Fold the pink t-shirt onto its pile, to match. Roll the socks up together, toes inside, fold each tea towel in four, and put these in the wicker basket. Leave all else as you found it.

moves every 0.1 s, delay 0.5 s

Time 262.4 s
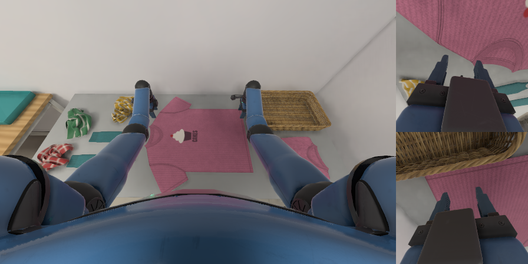C560 R575687395500600500499500400060e563621316 L423686396500600501499501400060e435620317 E500560

R500516500e500520500 L500516500e500520500
R500511500e500519500 L500511500e500519500
R500505500 L500505500
L500501499
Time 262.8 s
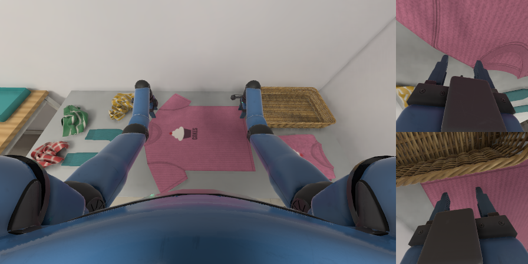C560 R575687395500600500499500400060e563622316 L423686396500600500499500400060e435622317 E500560

R500499499
hold
hold
R500501500
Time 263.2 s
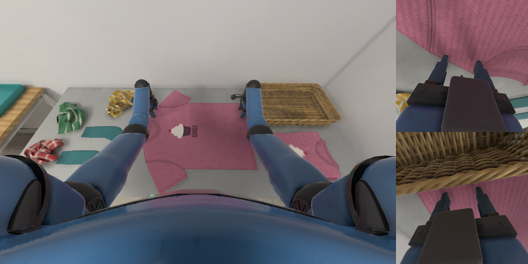C560 R575684395500600500499500400060e563621315 L423684396500600500499500400060e435621317 E500560

R500504500 L500504500
R500507500 L500509500
R500507500 L500508500
R500505500 L500505500
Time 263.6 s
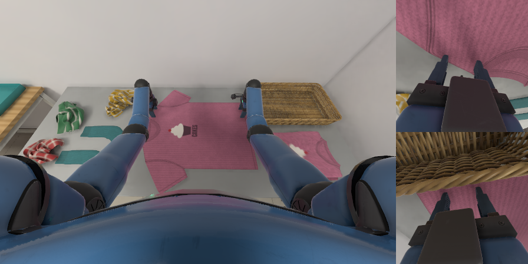C560 R575684395500600501499501400060e563621316 L423684397500600501499501400060e435621317 E500560

R500503500 L500503500
L500503500
hold
hold
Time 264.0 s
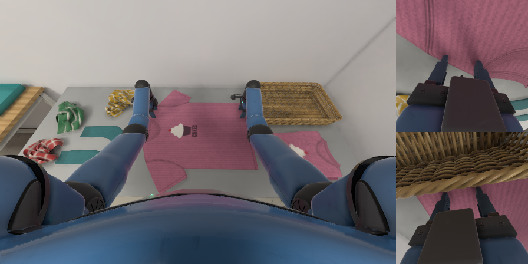C560 R575687395500600500499500400060e563621316 L423687396500600500499500400060e434620317 E500560

R500502500
hold
R500503500
hold
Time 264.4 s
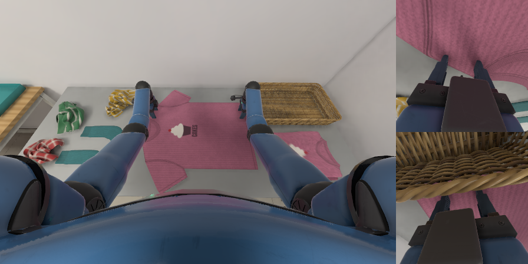C560 R575688395500600501499501400060e563621317 L423688397500600500499500400060e434620318 E500560

L500504500
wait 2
R500503500500500500497 L500503500500500500497
hold
L500504500
hold
R500504500500500500497 L500504500500500500497
L500503500
